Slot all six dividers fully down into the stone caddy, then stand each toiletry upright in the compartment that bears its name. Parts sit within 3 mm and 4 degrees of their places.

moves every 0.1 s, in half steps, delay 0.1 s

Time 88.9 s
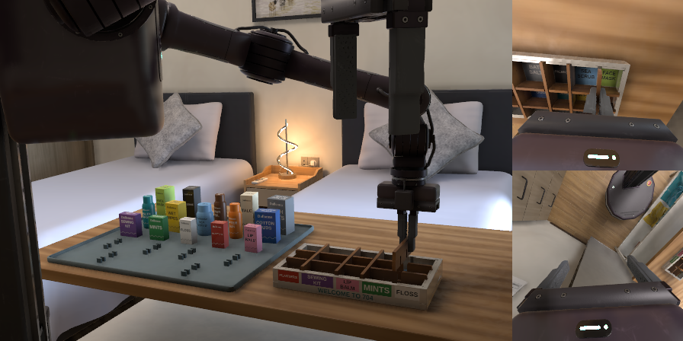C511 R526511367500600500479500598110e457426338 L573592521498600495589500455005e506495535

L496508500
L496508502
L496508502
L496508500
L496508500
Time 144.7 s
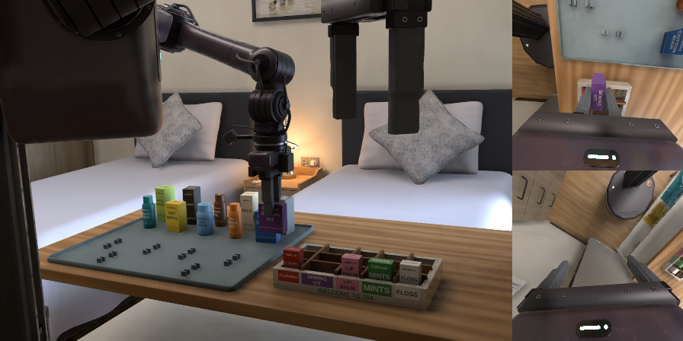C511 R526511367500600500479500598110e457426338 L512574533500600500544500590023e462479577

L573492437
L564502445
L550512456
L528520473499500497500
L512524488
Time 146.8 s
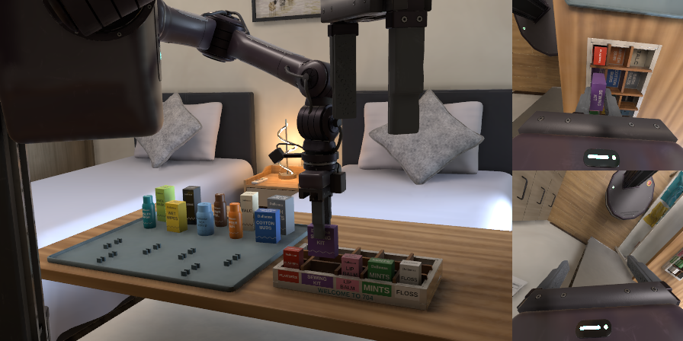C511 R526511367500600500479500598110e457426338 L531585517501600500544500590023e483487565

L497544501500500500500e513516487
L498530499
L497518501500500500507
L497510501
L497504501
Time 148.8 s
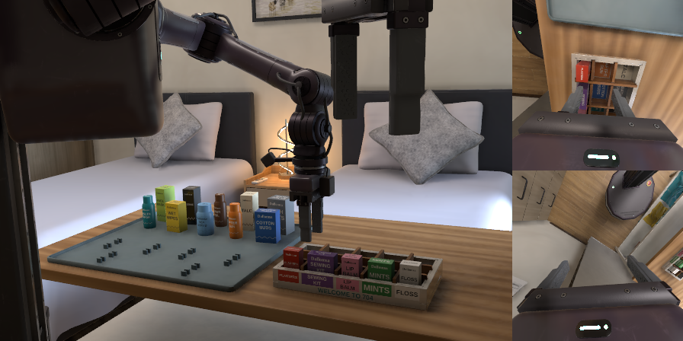C511 R526511367500600500479500598110e457426338 L526585532500600500543500590054e475484571

L461492603500496500500
L464494602500494500500
L464492602500494500500
L462492601500496500500
L462492601500496500500
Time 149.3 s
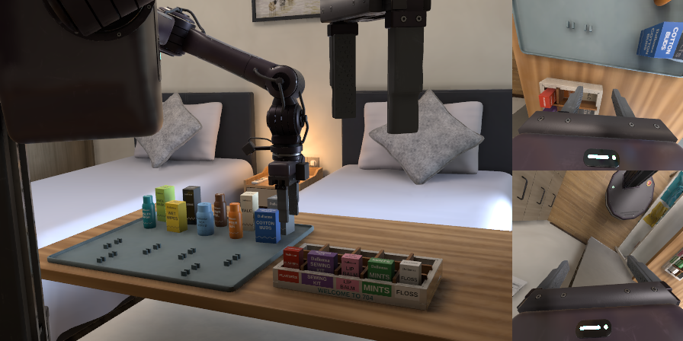C511 R526511367500600500479500598110e457426338 L516583560500600500538500592054e454480579

L465494600503494499500
L465494596
L467494585500496500500
L474498571500496500500
L482504550
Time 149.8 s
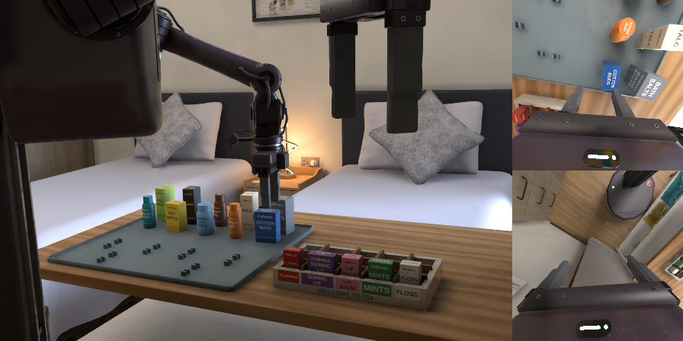C511 R526511368500600500479500598110e458426338 L506582588501600500534500594054e441478580

L489506530
L493504515
hold
hold
hold
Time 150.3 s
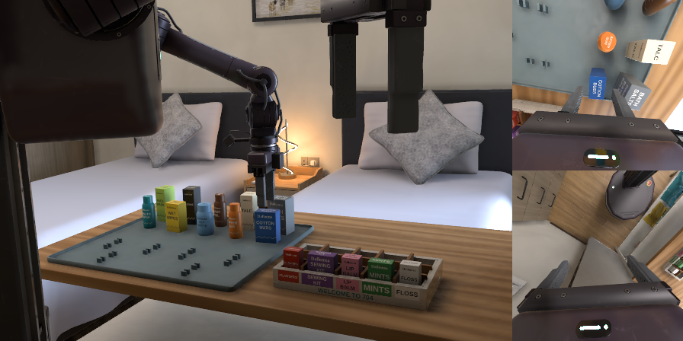C511 R526511368500600500479500598110e458426338 L505583593501600500534500594054e441478580

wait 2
L499498497
hold
L498498496
hold
L498498499500498500500
L498500499
L499508497
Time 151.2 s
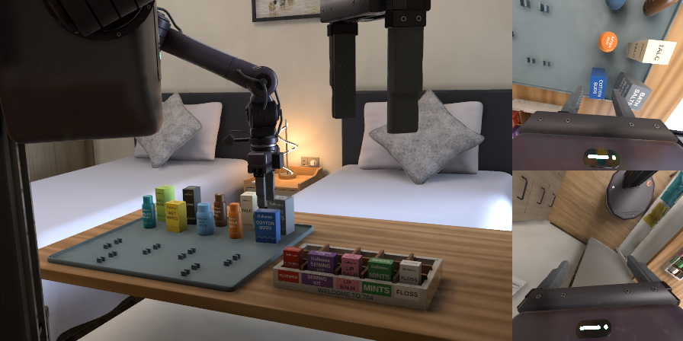C511 R526511368500600500479500598110e458426338 L505583593501600500533500594054e441478580

L499516497
L499526497e521502501
L498534499500498500500
L500528500
L498520499502500501477
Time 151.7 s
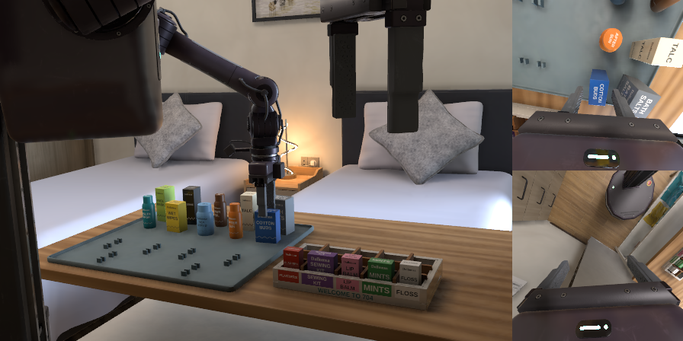C511 R526511368500600500479500598110e458426338 L505590592500600500533500595054e444479580

L497510498
L498506499500500500500
L498502499
hold
hold
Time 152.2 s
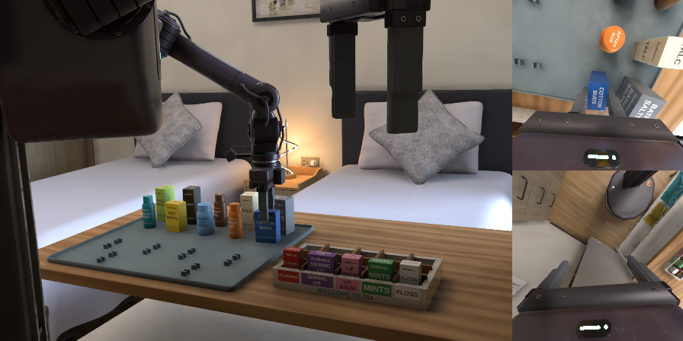C511 R526511368500600500479500598110e458426338 L505593592500600500533500595033e446480580

hold
L498498499500500500497
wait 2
L499484497
L499466495
L505440484
L512422468500502500500
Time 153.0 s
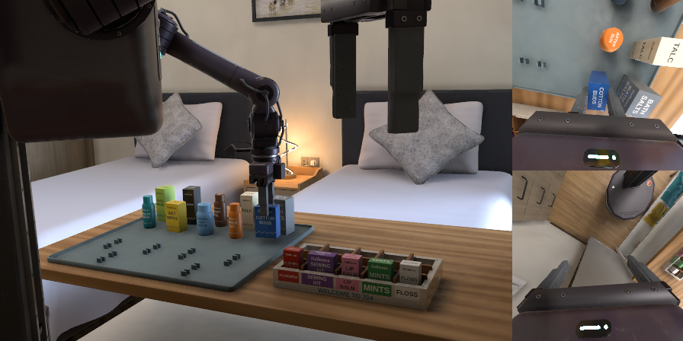C511 R526511368500600500479500598110e458426338 L506586591500600500533500595033e443478580

L522428448500504500500
L531448430500504500500
L537468415500504500500
L542480406500506500500
L544488403500506500500e559496496
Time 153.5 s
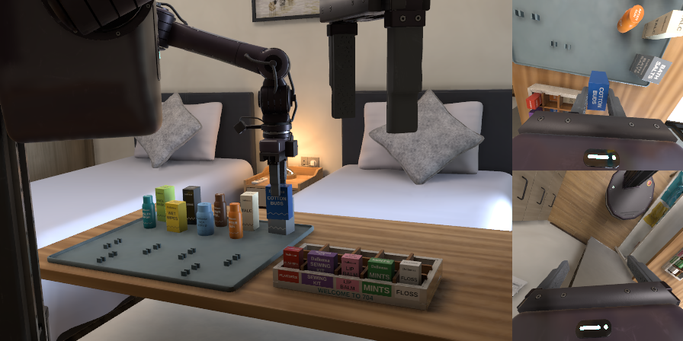C511 R526511368500600500479500598110e458426338 L515573572500600500537500593033e447477580

L546492401500506500500
L543494402500506500500
L541496401499506502500
L543496402498506499500
L542496406498504499500e579502470
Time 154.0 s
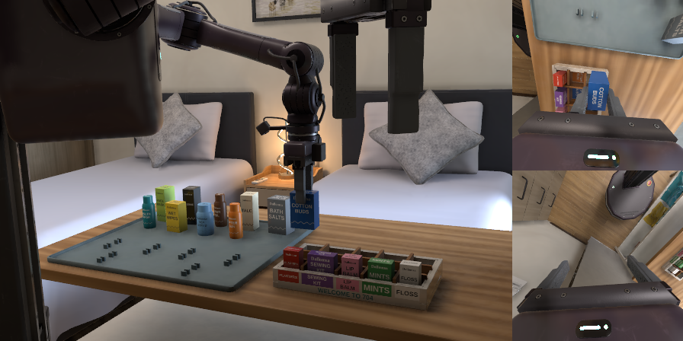C511 R526511367500600500479500598110e457426338 L527572544500600500542500591033e466478576

L536496417500504500500
L530498431500504500500
L519506453
L513508471498502499500
L504506486
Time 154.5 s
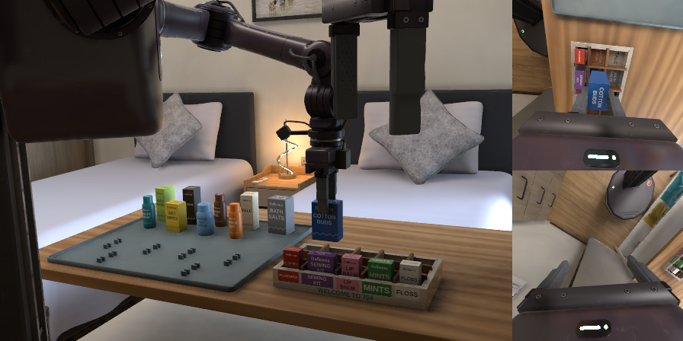C511 R526511367500600500479500598110e457426337 L535573528499600500544500590033e479479570

hold
hold
hold
hold
hold
hold
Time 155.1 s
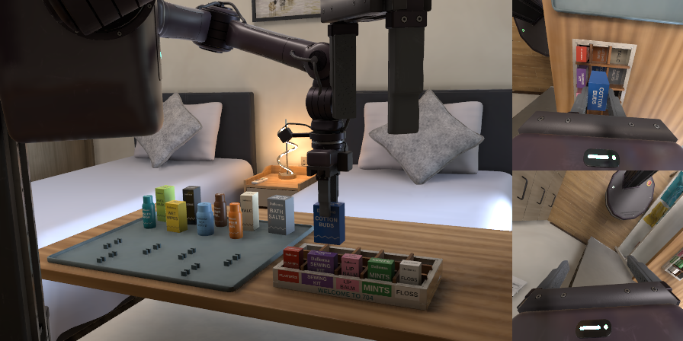C511 R526511367500600500479500598110e457426337 L535573527500600500545500589033e480479569

L498500503
hold
hold
hold
L498508499
L498524499
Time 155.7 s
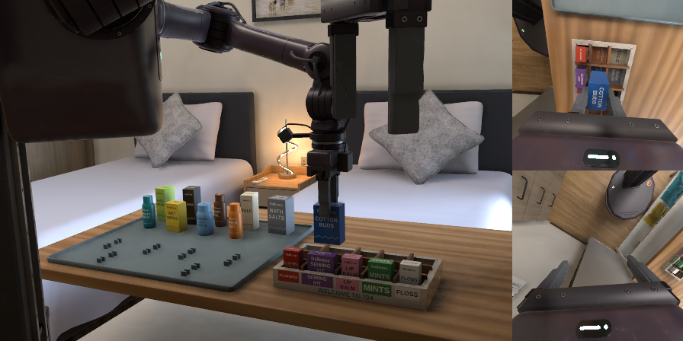C511 R526511367500600500479500598110e457426337 L536574528500600500545500590033e480480569

L498544499
L500558500
L498556499
L497544501
L497528501e510510492
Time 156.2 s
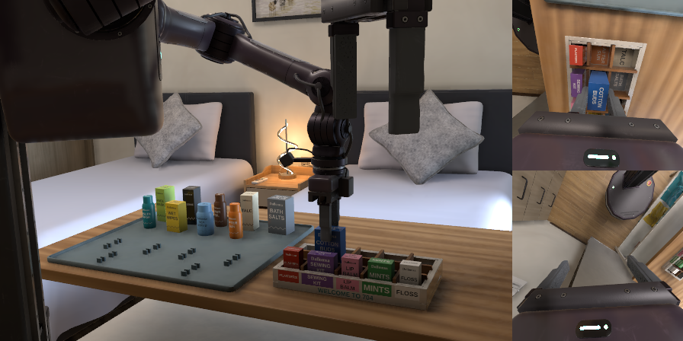C511 R526511367500600500479500598110e457426337 L536588527500600500545500590033e482486566

L497516501501500498507e509504494
L500508500e509504494
L497504501
L497500501
hold
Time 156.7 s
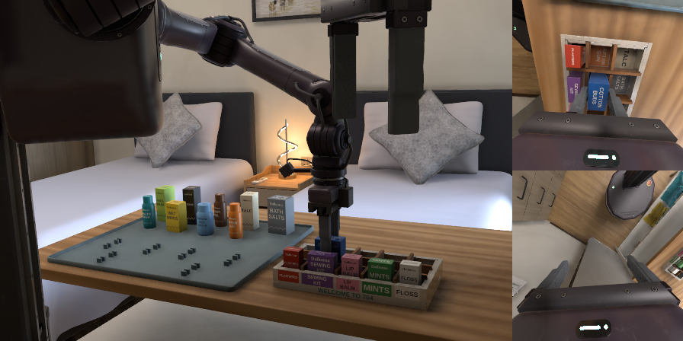C511 R526511367500600500479500598110e457426338 L536591527500600500545500590040e483486566

hold
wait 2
L497486501
L497472501
L498458503
L495454509499500502524
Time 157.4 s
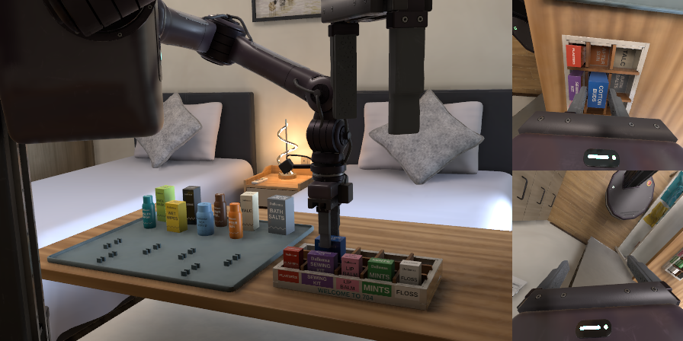C511 R526511367500600500479500598110e457426338 L536587528500600500545500590040e482484567

L489462533
L482476561500502500500
L475488583
L474494594500504500500e450486526
L472496597e452484522
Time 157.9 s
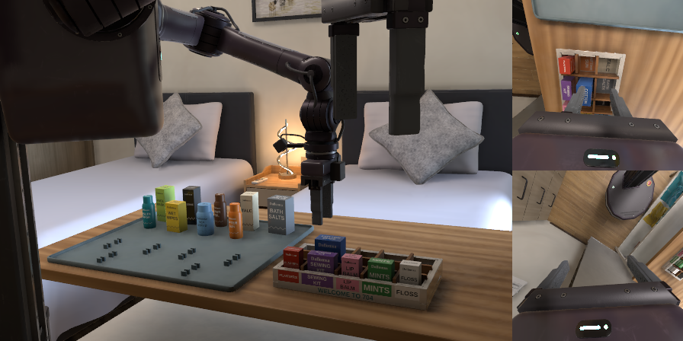C511 R526511367500600500479500598110e457426338 L532579542500600500546500589061e470480574

L472496597500504500500e454488519
L472498597
L472496597500504500500
L472496597
L473496598502502501500
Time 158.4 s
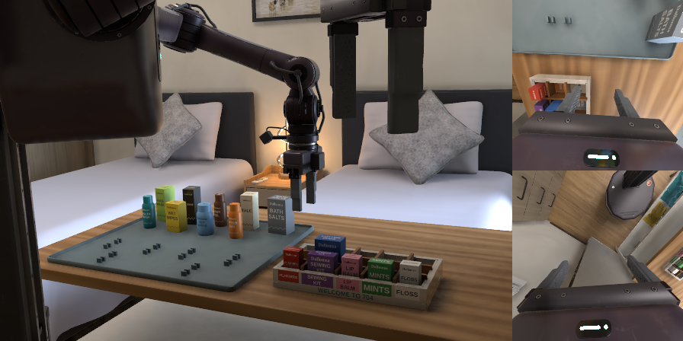C511 R526511367500600500479500598110e457426338 L524579570500600499549501587064e457478578

L473496598503504499500
L473496596501504498500
L474496594500504500500
L474496589e503496499
L477498577500502500500e512496500
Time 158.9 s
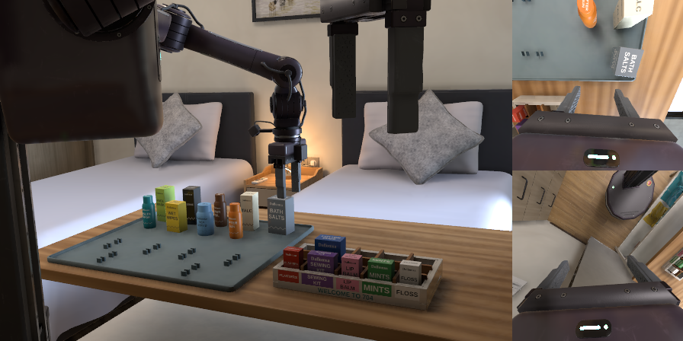C511 R526511368500600500479500598110e457426338 L518578594500600500552500586064e453478579

L482500564
L485506545502502501500
L490508529
L494504513
L497500501501500498500
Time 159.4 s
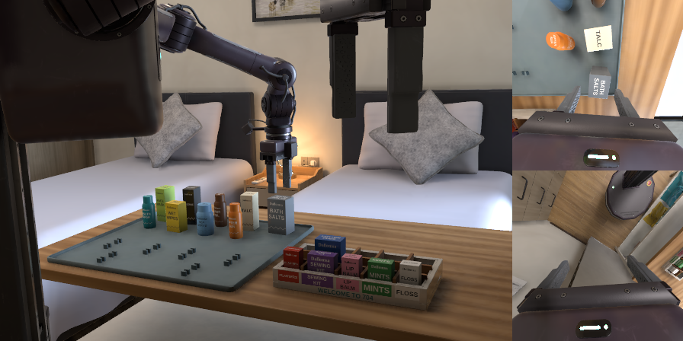C511 R526511368500600500479500598110e457426338 L514580611499600500553501585064e455478579

hold
hold
L499498497
hold
L500498496
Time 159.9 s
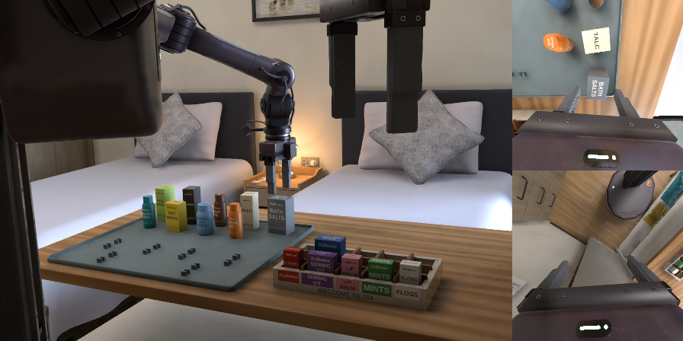C511 R526511368500600500479500598110e457426338 L514580611500600500553500585064e455478579

hold
hold
hold
L499506497
L499516497
L499528497
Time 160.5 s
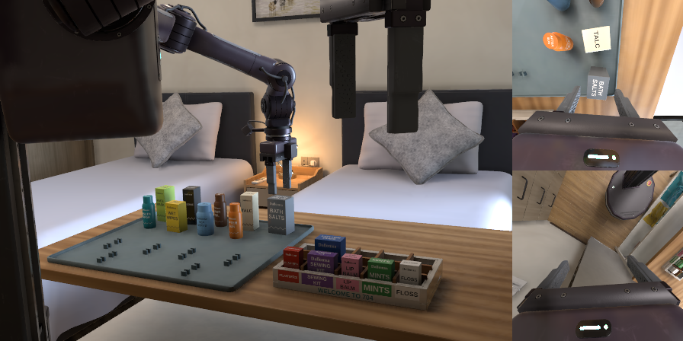C511 R526511368500600500479500598110e457426338 L514580611500600500553500585064e455478579

L499532497
L498528496
L498518499501500498477
L497510498
L498504499
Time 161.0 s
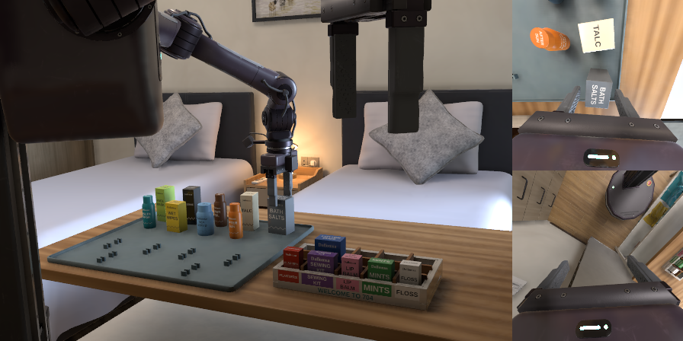C511 R526511368500600500479500598110e457426338 L514588610500600500553500585064e458481578

L498502499
hold
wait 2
L498500496500500500496
hold
hold
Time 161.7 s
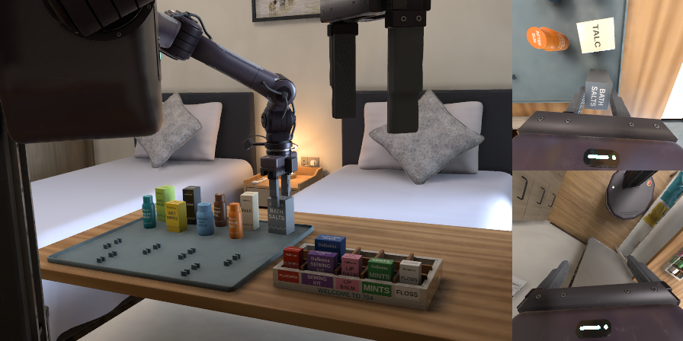C511 R526511368500600500479500598110e457426338 L514589611500600500553500585043e458482578

L498486496
L499470495
L503444488
L507426476
L513428459500498500500
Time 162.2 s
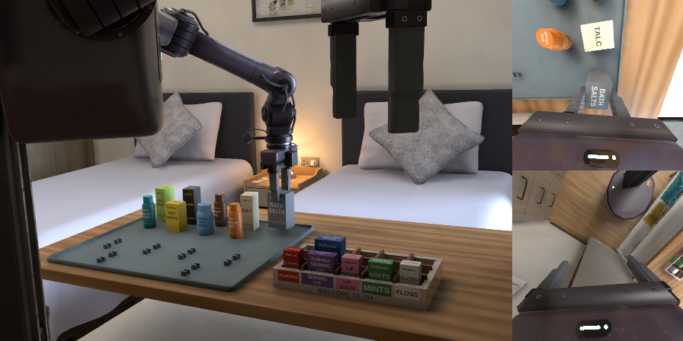C511 R526511368500600500479500598110e457426338 L515581609500600500553500585043e454478579

L519442441
L529456424500498500500e504482500
L534466413500496500500
L535478407500496500500
L535486404499496502500
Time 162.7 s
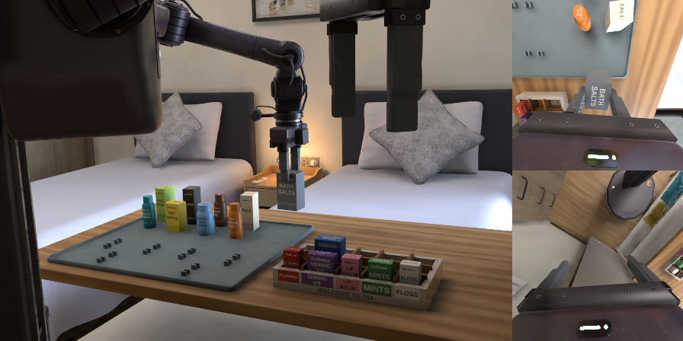C511 R526511368500600500479500598110e458425337 L521569593500600501551499586043e453474579

L536488402500496500500
L534490401500496500500
L535490404500496500500e549496488
L536488405498496499500e553494485
L536488405498496499500e556484480
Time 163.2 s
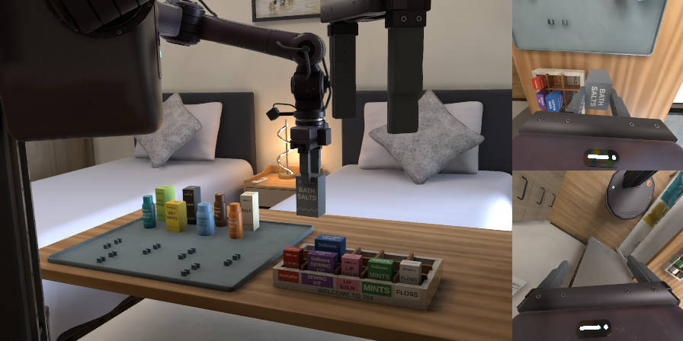C511 R526511368500600500479500598110e457426337 L531566566500600501548499588043e462474577

L534490409500496500500e562476474
L527492420e560478471
L520496435500498500500e544490477
L516500454
L509506473
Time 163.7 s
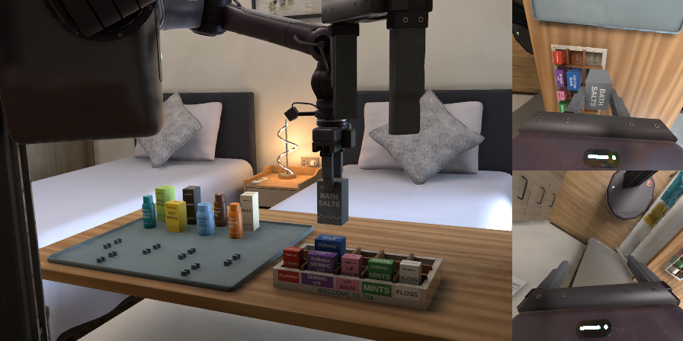C511 R526511367500600500479500598110e457426338 L540565543500600501545499589043e477470571

L503504488
hold
hold
hold
hold
L497498501
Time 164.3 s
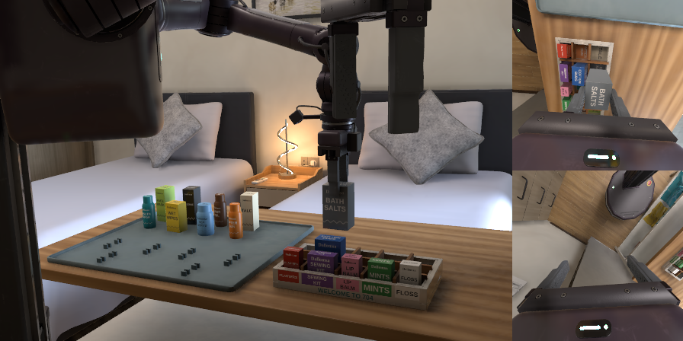C511 R526511367500600500479500598110e457426338 L542566539500600500545500589043e480471569

L496498502
hold
L495498501
hold
hold
L498506499
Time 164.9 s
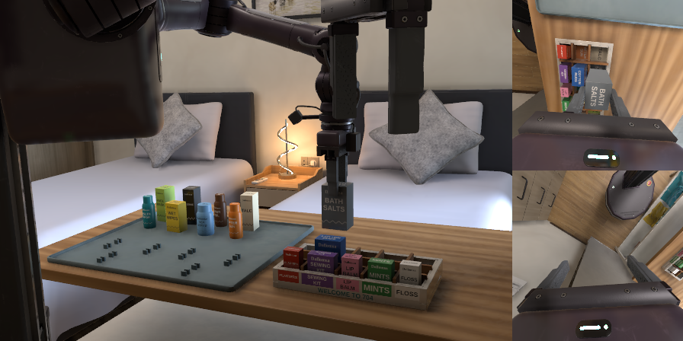C511 R526511367500600500479500598110e457426338 L541566540500600500545500589043e479471569

L498518499
L500538500500498500500
L501552498
L500560500
L500560500
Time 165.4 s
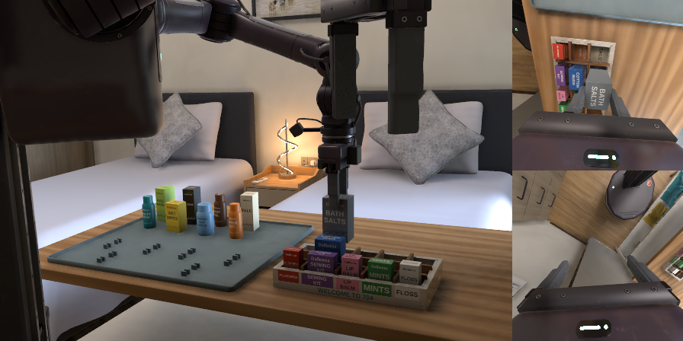C511 R526511367500600500479500598110e457426338 L542576539500600500544500590043e482476568

L498546499
L497530501e512512491
L497518501e509506494
L496512500500500500510e509502494
L497506501500500500507e505502496
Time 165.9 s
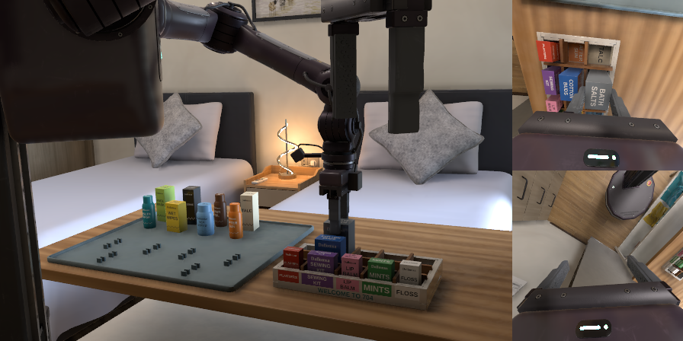C511 R526511367500600500479500598110e457426338 L542586540500600500544500590043e484480566

L500502500
hold
hold
hold
hold
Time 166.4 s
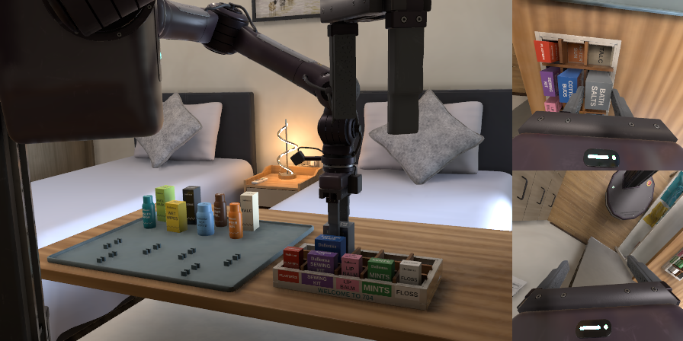C511 R526511367500600500479500598110e457426338 L542587540500600500544500590050e484480566

hold
hold
L497486501
L497472501
L495460501
L490454505500500500496
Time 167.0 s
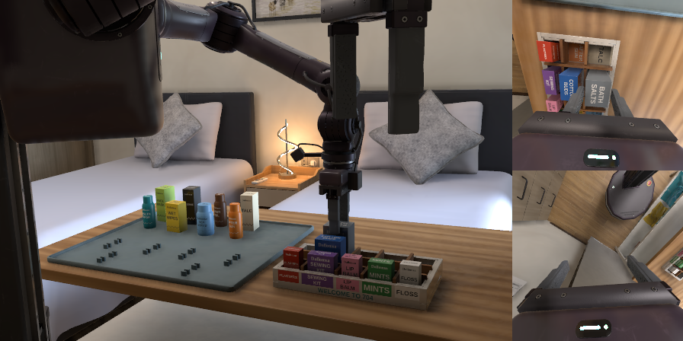C511 R526511367500600500479500598110e457426338 L542583540500600500544500590050e483478567

L477462523
L456478546
L441492563
L432500574
L430502577e429494529
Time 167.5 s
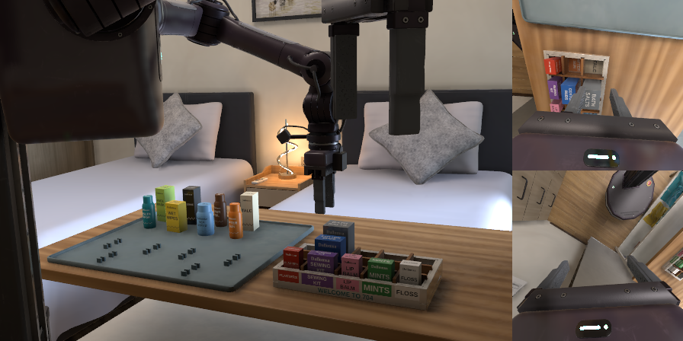C511 R526511367500600500479500598110e457426338 L532577551500600500544500590046e467475575

L429502574e426494523
L432502571e424498517
L432502574e426504511
L432502574e427500509
L431502573500500500500
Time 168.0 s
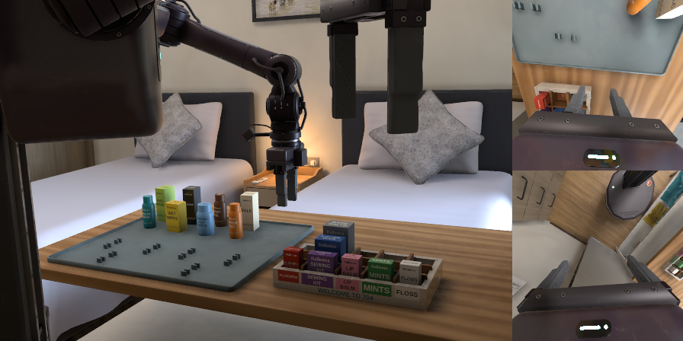C511 R526511367500600500479500598110e457426338 L513577572500600500544500590046e445475580

L432502574
L429502574
L432502571
L435502568
L445502560
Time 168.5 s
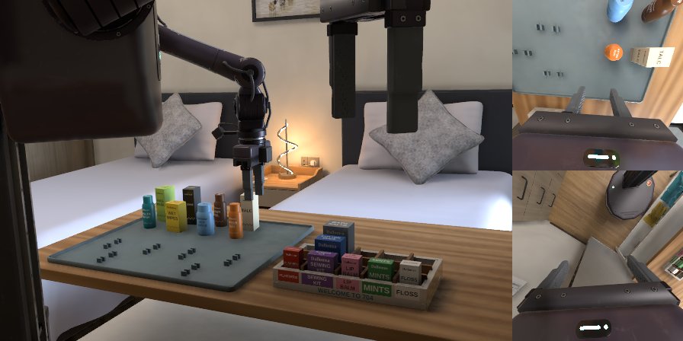C511 R526511368500600500479500598110e458426338 L494578592500600500544500590046e428476579

L455504548
L467508531
L479510520
L489506510
hold
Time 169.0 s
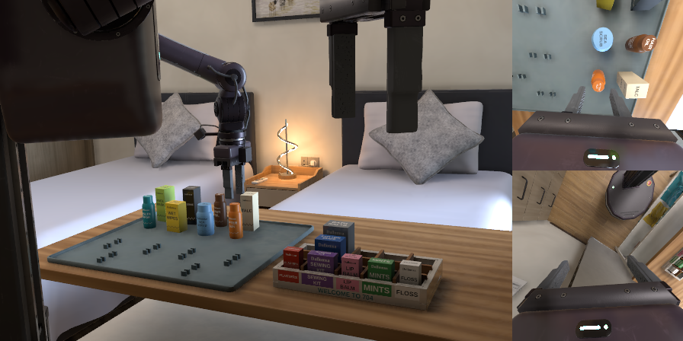C511 R526511368500600500479500598110e458426338 L485581603500600500544500590046e424476578

hold
hold
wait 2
L499498495
hold
hold
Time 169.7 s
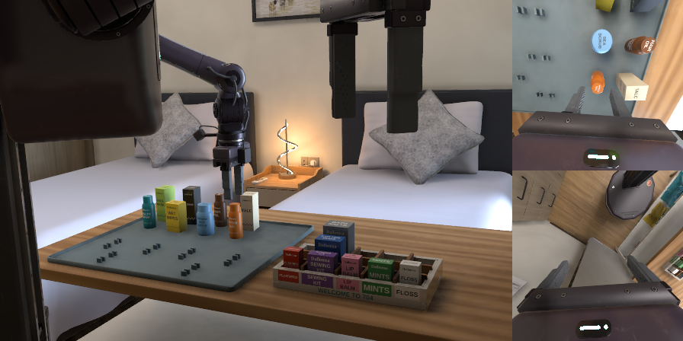C511 R526511368500600500479500598110e458426338 L485581603500600500544500590046e424476578

hold
L498502499500504500500
L499508497500508500500
L499514497500512500500
L499516497501516498500
L498518499501512498500
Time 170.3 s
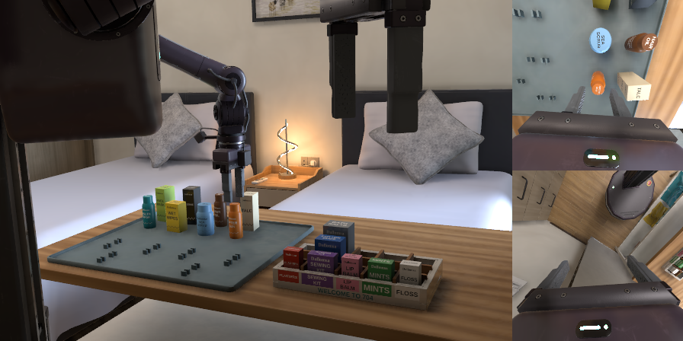C511 R526511368500600500479500598110e458426338 L485583602500600500549500587046e425476579

L497520498500506500500
L498518499
L499514497500500500477
L499508497500500500500
L498504499
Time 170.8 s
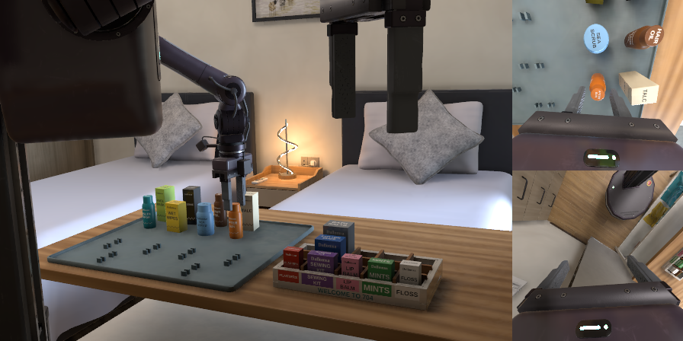C511 R526511368500600500479500598110e458426338 L485589602500600500554500584046e428477579

L498502499
hold
hold
L499498497500500500497
hold
hold
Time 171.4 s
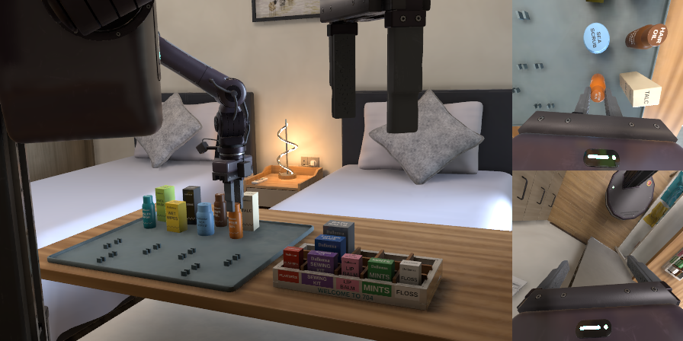C511 R526511368500600500479500598110e458426338 L485589602500600500554500584025e429477579

hold
L498484499
L499466497
L503446488
L508430475
L519430460500498500500
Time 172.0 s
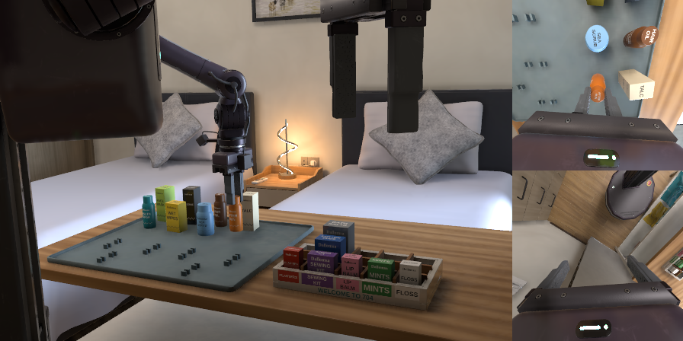C511 R526511368500600500479500598110e458426338 L486581601500600500554500584025e423476578

L530440443500498500500
L537452427500496500500
L543464416500496500500
L547476411500496500500
L547482407500496500500
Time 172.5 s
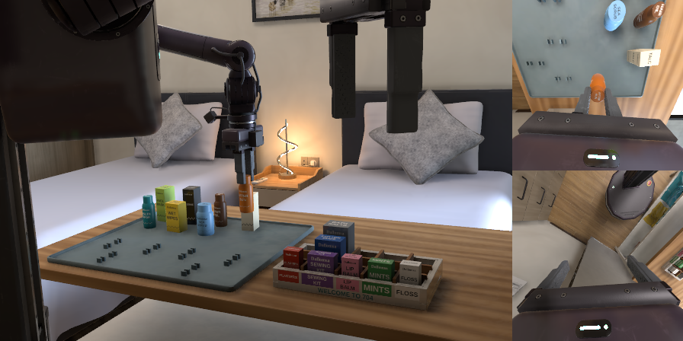C511 R526511368500600500479500598110e458426338 L496567583501600500552499586025e427475579

L547486407500496500500
Re504500500 L549486408500496500500e569488506
L547486407500494500500
L549482408498494499500
L546486409497496501500
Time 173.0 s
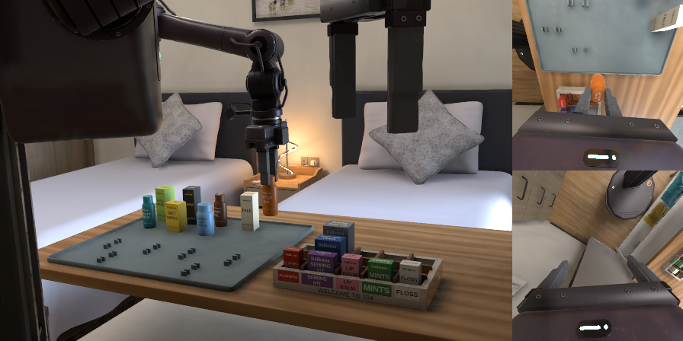C511 R526511368500600500479500598110e458426337 L509563557501600501548499588025e445473580

L545486413500496500500
L539490423500496500500e580486483
L531494437
L522500455498498499500
L512506472
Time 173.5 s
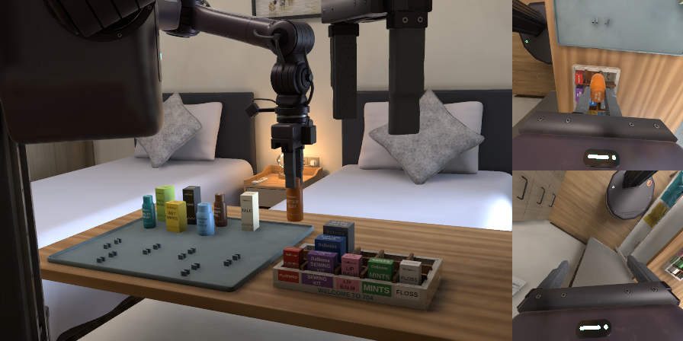C511 R526511367500600500479500598110e457426338 L521561536500600501545499589025e464470576

L506504487
hold
hold
hold
hold
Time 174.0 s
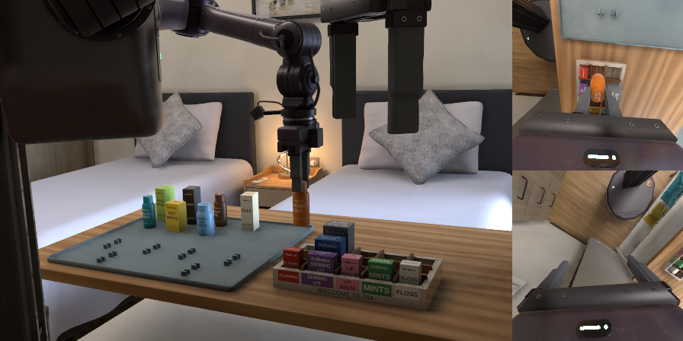C511 R526511367500600500479500598110e457426338 L522562534500600500545500590025e466470576

hold
L497500501
L496500502
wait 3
L498508499
L498522499
